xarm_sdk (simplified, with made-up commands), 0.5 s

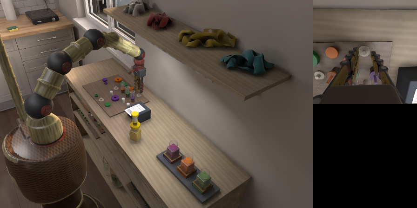R 745 193 74, 0 0 -100, 0 -100 0, 32. Base. Camera -130 -1107 1112, 50 63 -60, 79 -61 2
arm.set_servo_cartesian([745.1, 193.3, 73.8, -179.7, 0.0, -0.1])
arm.set_gripper_position(208)
base.move(0.0, 0.0, 0.0)

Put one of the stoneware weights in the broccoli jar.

arm.set_servo_cartesian([743.9, 192.6, 68.6, -179.7, 0.0, -0.1])
base.move(0.2, 0.0, 0.0)
